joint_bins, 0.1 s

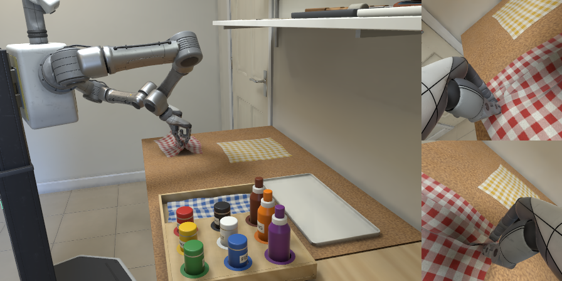R joints 92 36 -108 108 -130 74 -53, 555 -96 45, 0 0 -100, 93 -37 0, 0, tips 18 45 133, 18 60 134, 7 48 67, -11 47 60. L joints 45 43 -64 113 28 -69 58, 620 94 50, -1 0 -100, -93 37 1, 0, tips 18 -47 134, 17 -60 137, 7 -48 68, -11 -47 60. Torso joints 734. Base. Camera -192 -1450 568, 52 79 -32, 82 -56 -4

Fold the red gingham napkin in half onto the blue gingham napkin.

129 129 128 129 129 127 126 0 128 128 128 128 128 128 128 128 128 128 128 128 129 128 129 129 129 126 129 0 128 128 128 128 128 128 128 128 128 128 128 128 128 128 128 128
